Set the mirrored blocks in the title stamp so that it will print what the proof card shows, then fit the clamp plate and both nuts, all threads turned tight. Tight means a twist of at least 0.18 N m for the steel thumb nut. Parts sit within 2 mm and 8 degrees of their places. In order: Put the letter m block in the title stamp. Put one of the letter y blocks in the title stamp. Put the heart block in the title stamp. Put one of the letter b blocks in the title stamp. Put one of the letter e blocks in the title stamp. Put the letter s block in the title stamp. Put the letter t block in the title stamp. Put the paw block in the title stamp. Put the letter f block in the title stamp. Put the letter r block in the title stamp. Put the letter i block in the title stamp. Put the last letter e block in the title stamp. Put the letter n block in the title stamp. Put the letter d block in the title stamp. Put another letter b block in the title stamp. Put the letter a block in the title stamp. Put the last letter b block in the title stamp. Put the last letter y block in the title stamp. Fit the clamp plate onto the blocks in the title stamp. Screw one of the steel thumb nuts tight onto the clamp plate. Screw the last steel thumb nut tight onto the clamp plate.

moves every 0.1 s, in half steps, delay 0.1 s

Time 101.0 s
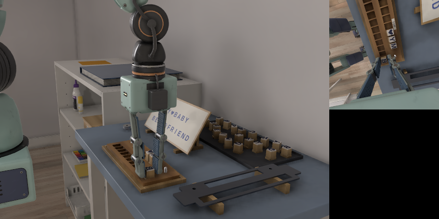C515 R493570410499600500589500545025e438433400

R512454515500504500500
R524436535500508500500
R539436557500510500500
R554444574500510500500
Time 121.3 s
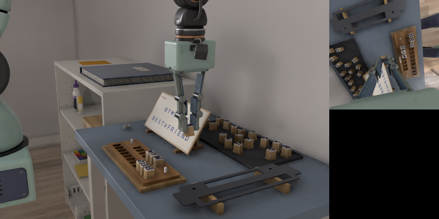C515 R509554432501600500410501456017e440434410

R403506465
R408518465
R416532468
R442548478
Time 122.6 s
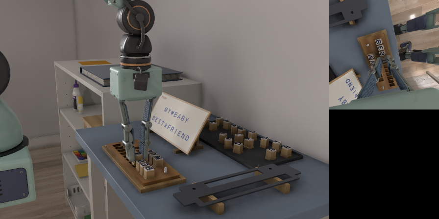C515 R486568424500600500411500455017e432432406

R500508500
R500506500
R500508500
R500510500
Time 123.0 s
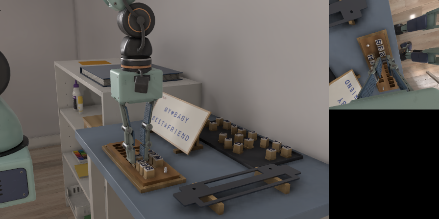C515 R486569424500600500411500455017e433432406

hold
hold
hold
R500500500500500500510
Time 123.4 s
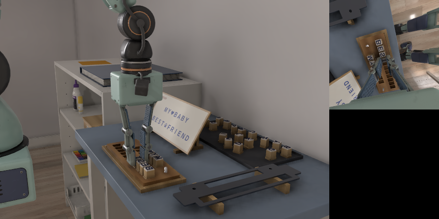C515 R486570424500600500410500455017e434432407

R500500500500500500508
hold
hold
R503484502
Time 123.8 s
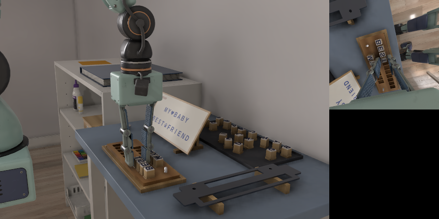C515 R486570424500600500410500455025e434432407

R510454507500504500500
R528434516500510500500
R549432530500514500500
R568436543500518500500
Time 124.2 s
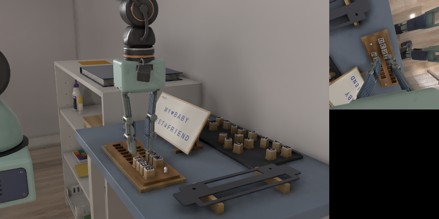C515 R490560426500600500408500460025e429431405

R574442544499520502500
R577448547500518500500
R580454549500518500500
R579460550500520500500
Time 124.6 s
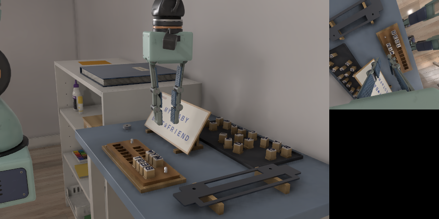C515 R506547436500600500404500473025e437433410

R584466551501520498500
R585476552501518498500
R587488553500518500500
R584508551500518500500
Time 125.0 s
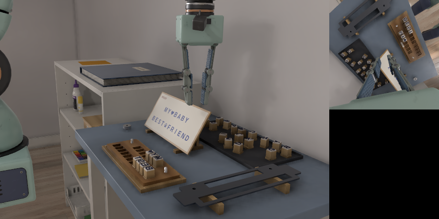C515 R524540447499600499401499487025e451439419

R580532549501520498500
R567558540502520497500
R549582528502520497500
R529588517501516498500
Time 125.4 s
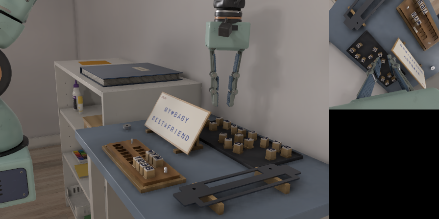C515 R539549457499600500400499502025e465450428

R514578507501512498500
R504558501501508498500
R500534500
R500514500
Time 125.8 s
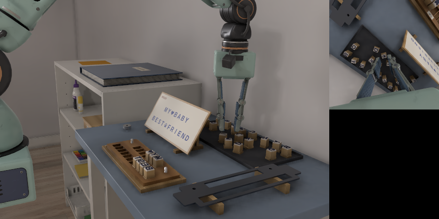C515 R542564459499600500401499510025e470455432

hold
R498500499
hold
hold
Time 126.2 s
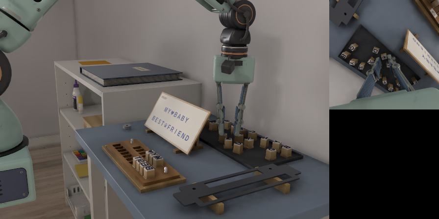C515 R542565459499600500401499510025e470455432

R500512500
R500522500
R500526500
R500522500
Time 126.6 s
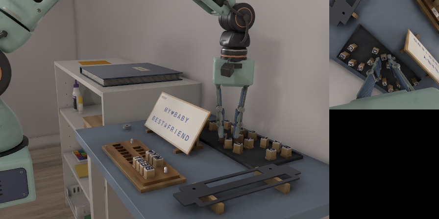C515 R542568459499600500400499510025e471457432

R500516500
R500508500
R500504500
hold
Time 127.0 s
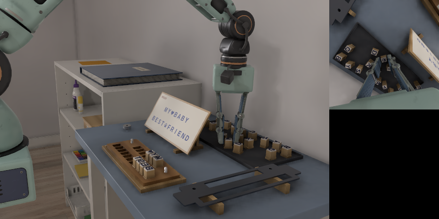C515 R542571459499600500400499510025e472457433

R500500500
R500498500498500499484
hold
R500500500
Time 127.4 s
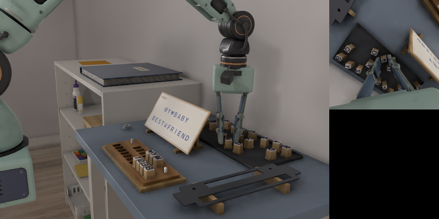C515 R542571459500600500400500510019e471457433

hold
R500494500
R500466500500498500500
R498430499500496500500
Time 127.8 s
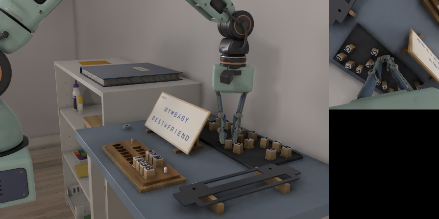C515 R542570459500600499400500510017e471456433

R489404495502490501500
R478400490502482501500
R458408479500480500500
R437420468499480502500
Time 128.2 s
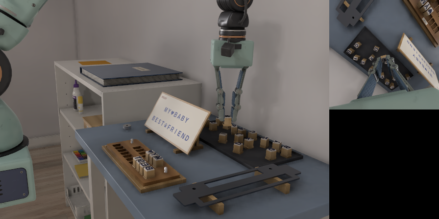C515 R539550457500600500400500500017e461447426

R420442458499480502500
R410464455499480502500
R404486453499480502500
R401502451499480502500
